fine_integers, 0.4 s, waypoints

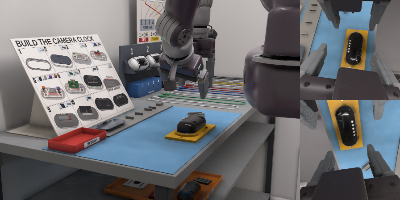R 327 -300 922, 0 0 -100, 99 -10 0, 70. L 334 -220 922, 8 -72 -69, -97 10 -21, 94. Base. Camera 71 734 1089, 35 -92 -20, -93 -35 0
32744,-29961,92213,23307,21061,59,7000,33388,-22017,92202,16237,-19631,9070,9400,0,0,0

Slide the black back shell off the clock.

32812,-29919,85022,23304,21057,50,7000,33473,-22003,85102,16232,-19627,9076,9400,1,-5,0
